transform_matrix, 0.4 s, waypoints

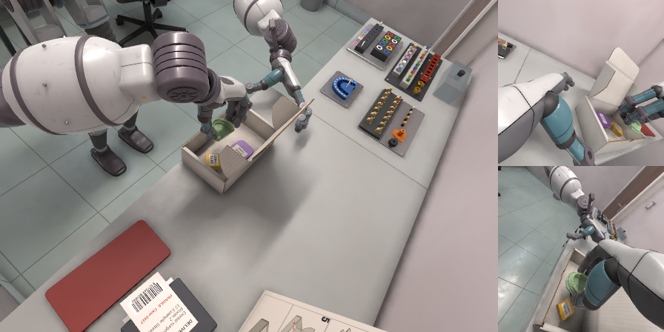R 697 -106 953, 12 -2 -99, 11 99 -1, 50, tips 22 21 153, 30 89 154, 5 93 155. L 732 53 902, -3 -92 -39, -100 5 -5, 119, tips 22 44 130, 30 -160 130, 5 -160 132. Base. Camera 926 -480 1498, -18 50 -85, 80 58 18
right matrix: -0.986 0.113 0.124 0.697 0.111 0.994 -0.021 -0.106 -0.125 -0.006 -0.992 0.953; gripper: 0.050; thumb: 0.022 0.021 0.153; index: 0.030 0.089 0.154; middle: 0.005 0.093 0.155
left matrix: -0.068 -0.997 -0.027 0.732 -0.390 0.052 -0.920 0.053 0.919 -0.052 -0.392 0.902; gripper: 0.119; thumb: 0.022 0.044 0.130; index: 0.030 -0.160 0.130; middle: 0.005 -0.160 0.132
base: 0.000 0.000 0.000

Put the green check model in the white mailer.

right matrix: -0.985 0.120 0.124 0.697 0.120 0.993 -0.011 -0.079 -0.124 0.004 -0.992 0.901; gripper: 0.035; thumb: 0.022 0.036 0.151; index: 0.030 0.081 0.153; middle: 0.006 0.086 0.153
left matrix: -0.068 -0.997 -0.027 0.732 -0.390 0.051 -0.920 0.053 0.918 -0.052 -0.392 0.902; thumb: 0.021 0.044 0.131; middle: 0.006 -0.160 0.132
